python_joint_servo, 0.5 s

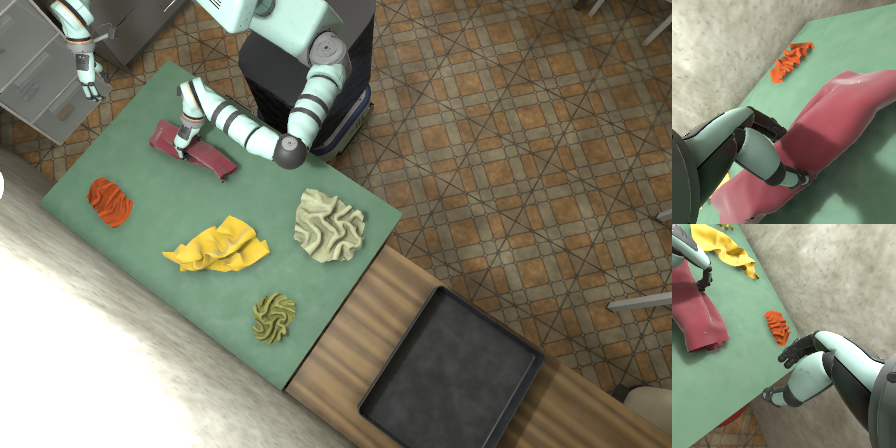R joints 103 87 -44 109 120 -95 55, 597 -238 163, 0 0 -100, 91 42 0, 40, tips 13 13 104, 18 66 105, 4 66 105. L joints 116 46 -70 112 99 -115 129, 578 9 43, 0 0 -100, -100 0 0, 40, tips 13 -4 104, 18 -56 106, 4 -57 106. Torso joints 39. Base. Camera 763 676 1245, -20 -15 -97, -57 82 -1
right.servo_j([1.803, 1.513, -0.764, 1.901, 2.103, -1.650, 0.958])
right.gripper.move(0.040)
right.move_thumb(0.013, 0.013, 0.104)
right.move_index(0.018, 0.066, 0.105)
right.move_middle(0.004, 0.066, 0.105)
left.servo_j([2.027, 0.800, -1.221, 1.961, 1.721, -2.014, 2.245])
left.gripper.move(0.040)
left.move_thumb(0.013, -0.004, 0.104)
left.move_index(0.018, -0.056, 0.106)
left.move_middle(0.004, -0.057, 0.106)
torso.move(0.039)
base.move(0.000, 0.000, 0.000)

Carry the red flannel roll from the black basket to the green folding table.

right.servo_j([1.799, 1.512, -0.765, 1.903, 2.100, -1.646, 0.957])
left.servo_j([2.008, 0.799, -1.264, 2.095, 1.726, -2.054, 2.403])
left.gripper.move(0.025)
left.move_thumb(0.014, -0.022, 0.103)
left.move_index(0.017, -0.046, 0.103)
left.move_middle(0.004, -0.050, 0.103)
torso.move(0.040)
